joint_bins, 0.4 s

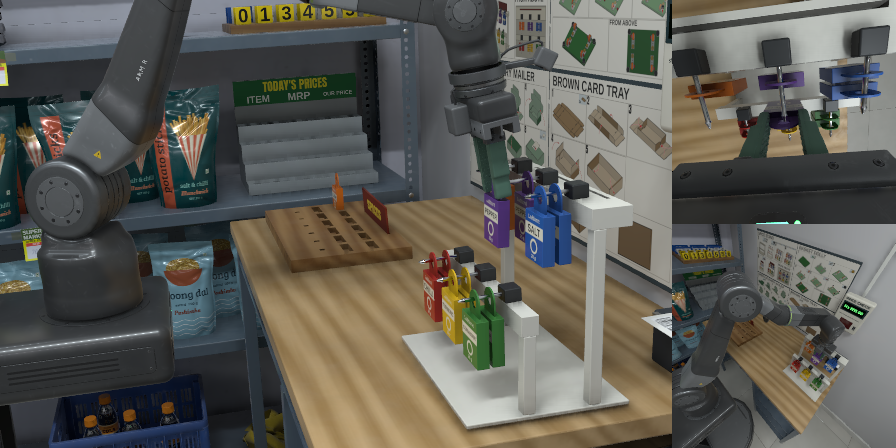R joints 23 39 63 3 69 -22, 601 -283 260, 16 -1 -99, -3 -100 0, 31. Torso joints 525. Base. Camera 200 -1248 504, 19 95 -27, 98 -21 -6

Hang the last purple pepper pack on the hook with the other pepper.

126 137 115 128 132 131 50 128 128 128 128
